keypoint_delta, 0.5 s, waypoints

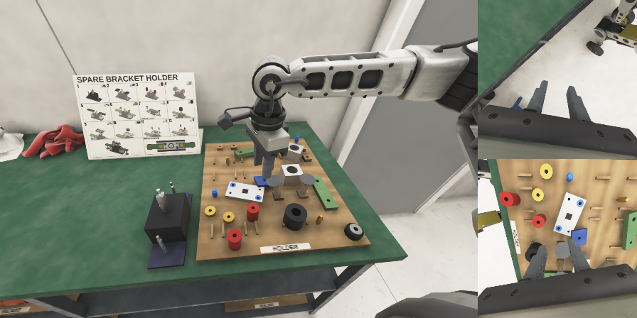R 57 306 331, 1 100 0, -33 0 94, 39. L -495 279 2, 0 100 0, 69 0 -73, 36. Base. Head -20 40. Camera 1256, 0 64 76, 100 0 0

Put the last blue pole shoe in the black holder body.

R505536551458496458574503504 L500500500 B500500500
